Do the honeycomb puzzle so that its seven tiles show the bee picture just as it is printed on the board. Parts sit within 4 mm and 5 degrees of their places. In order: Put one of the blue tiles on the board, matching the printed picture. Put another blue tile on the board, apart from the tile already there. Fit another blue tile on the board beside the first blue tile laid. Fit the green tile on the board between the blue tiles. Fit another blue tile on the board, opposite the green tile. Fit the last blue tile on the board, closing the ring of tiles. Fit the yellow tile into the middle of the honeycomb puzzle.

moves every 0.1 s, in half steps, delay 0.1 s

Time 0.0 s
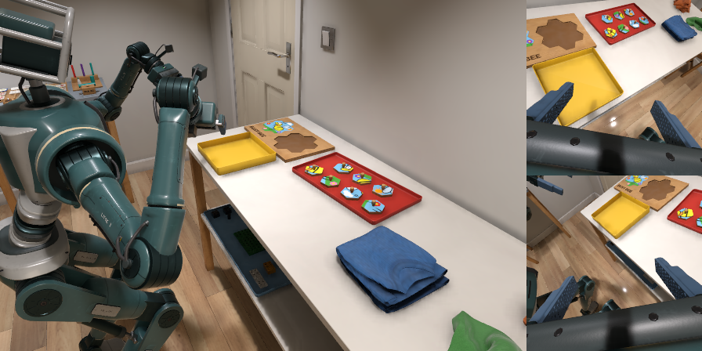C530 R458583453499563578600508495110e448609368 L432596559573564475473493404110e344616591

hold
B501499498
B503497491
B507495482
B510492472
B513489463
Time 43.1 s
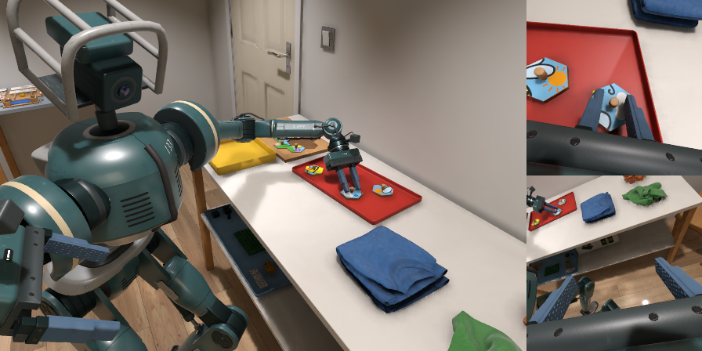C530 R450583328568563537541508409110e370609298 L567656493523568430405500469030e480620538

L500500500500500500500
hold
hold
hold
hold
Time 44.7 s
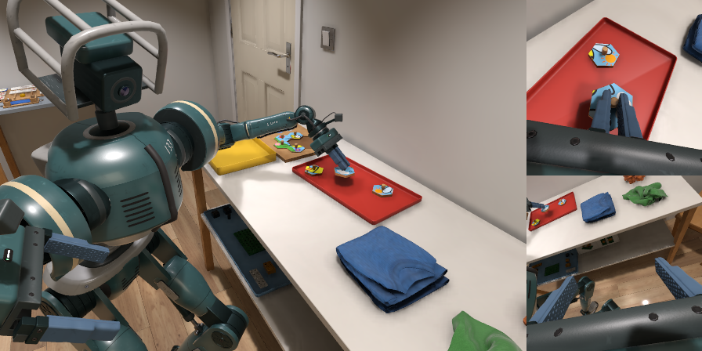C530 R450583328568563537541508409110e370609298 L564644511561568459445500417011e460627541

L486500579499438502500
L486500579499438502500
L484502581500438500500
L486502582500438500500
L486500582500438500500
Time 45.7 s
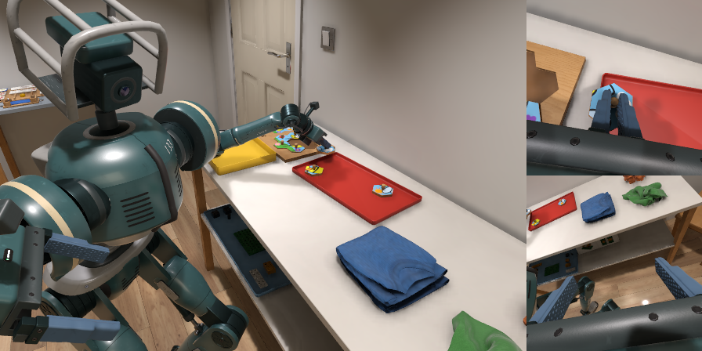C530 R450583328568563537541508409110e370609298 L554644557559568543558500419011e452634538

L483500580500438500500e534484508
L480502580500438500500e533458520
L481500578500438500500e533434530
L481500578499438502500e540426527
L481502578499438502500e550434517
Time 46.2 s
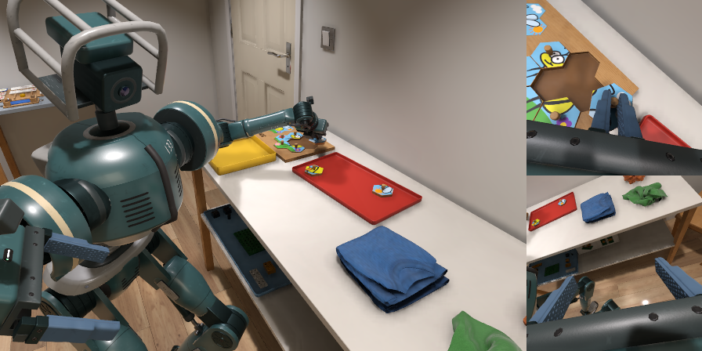C530 R450583328569563537541508409110e370609298 L549644576530568567591500459011e458626541

L482502577500438500500e556436509
L482504574500438500500e562440501
L484506565500440500500
L487518550497446500500
L490528537499452502500
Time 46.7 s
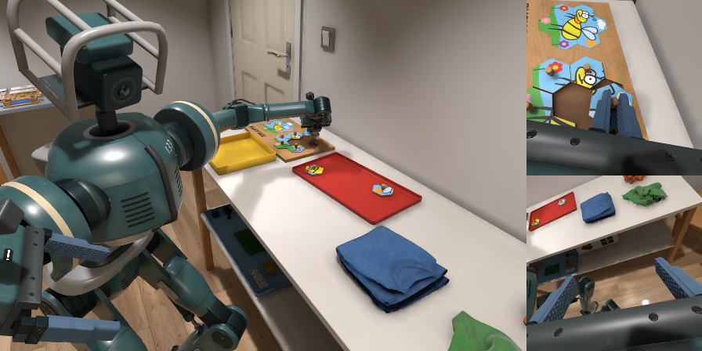C530 R450582328569563537541508409110e370609298 L544646596486568572598501519011e478606543

L490528523499464502500
L493520512500476500500
L498514503500488497500
L500506500
L498504499
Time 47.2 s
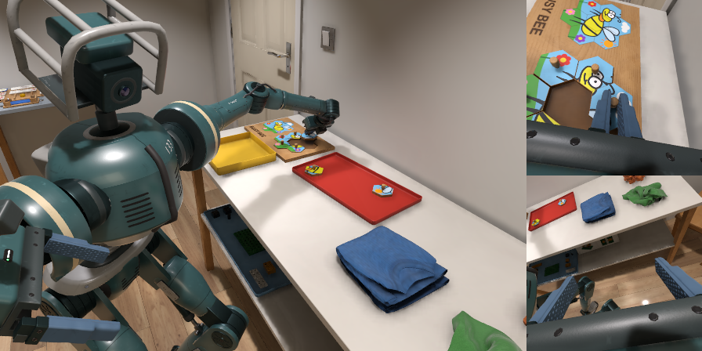C530 R450583328568563537541508409110e370609298 L543650600473568568593499538011e490592537

L498502499499500502500
hold
hold
L500500500
L499498502
hold
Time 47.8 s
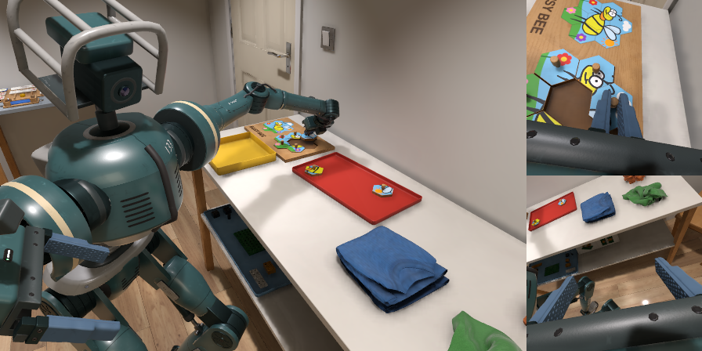C530 R450583328568563537541508409110e370609298 L542651600472568568593500538011e490592537

L499502502
L499508502
L499510502
L500510500
L502510501
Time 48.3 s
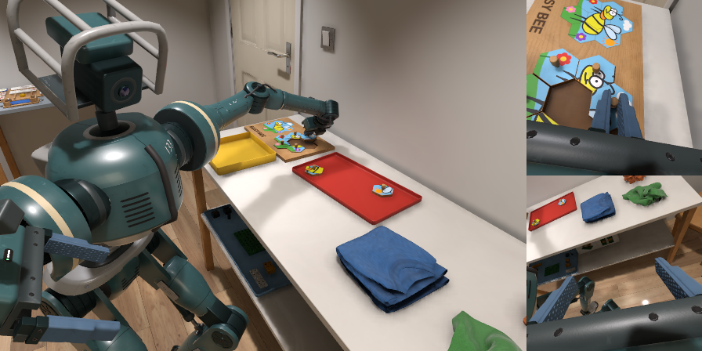C530 R450583328568563537541508409110e370609298 L542652600472568568593500538011e491592537

L503510502
hold
hold
hold
L500500500500500500512
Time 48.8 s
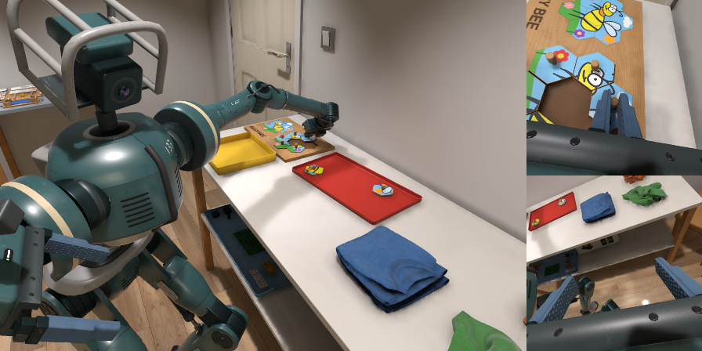C530 R450583328568563537541508409110e370609298 L543653601472568568593500538011e492591536

hold
hold
hold
hold
hold
L502478501500504500518
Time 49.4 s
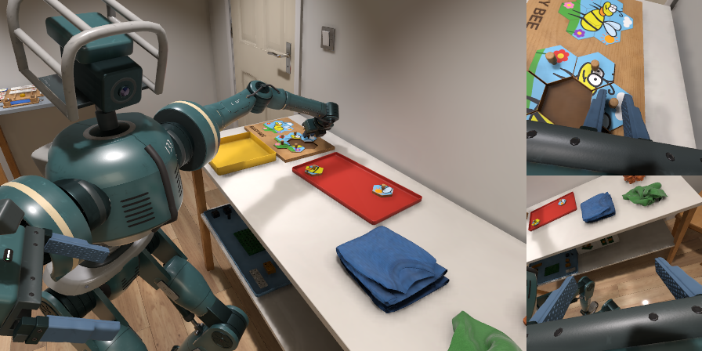C530 R450583328568563537541508409110e370609298 L543653601472568568593500538023e492591536

L504458498500508500500
L508458489500516500500e446566529
L512462481500524500500e446578522
L514466471503530500500e452560517
L528476443503540500500e456544512
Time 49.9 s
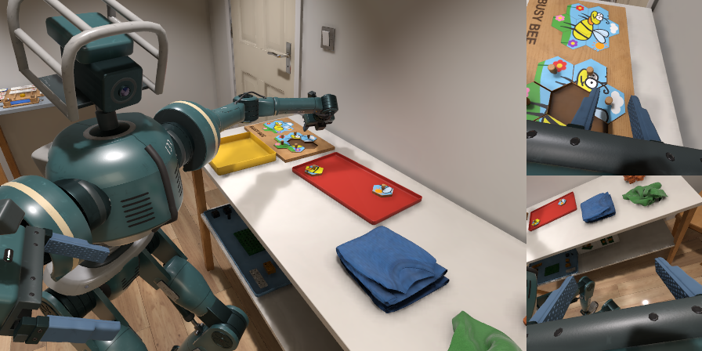C530 R450582328568563537541508409110e370609298 L545644596485569571598500521041e480605542

L540490417503550500500
L547496400501552498500
L552500391501552498500
L554500388500554500500
L555500386500554500500
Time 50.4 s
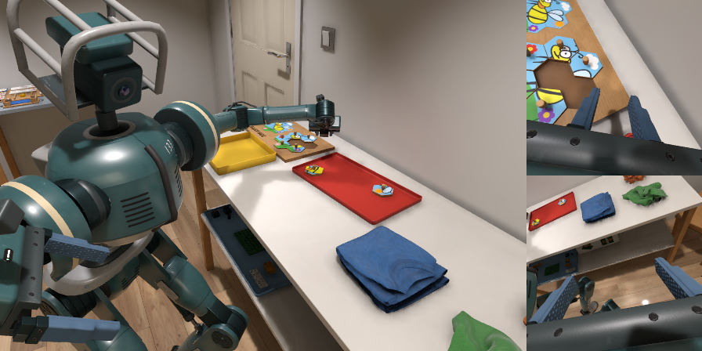C530 R450583328568563537541508409110e370609298 L559642570520567571597500474041e474612543

L555502386500554500500
L555502386500554500500
L555500384500554500500e518474499
L555500384500554500500e525466496
L554502385500554500500
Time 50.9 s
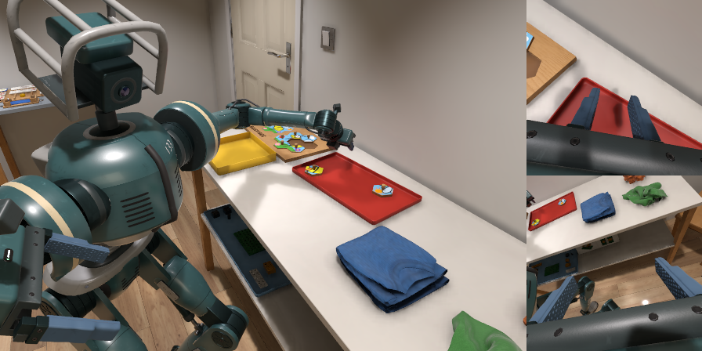C530 R450583328568563537541508409110e370609298 L574642540551567554572500431041e478607542

L554502385498554499500
L554500385497554500500
L553500387499554502500
L552502391500554500500
L545508404498552499500
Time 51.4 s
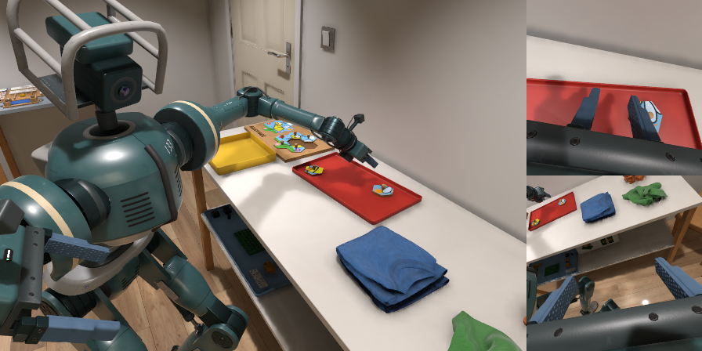C530 R450583328568563537541508409110e370609298 L587643513569567526535501406041e486597540

L535520424498548499500
L524528448498540499500
L514526475498526499500
L506518492498514499500
L501508498500506500500
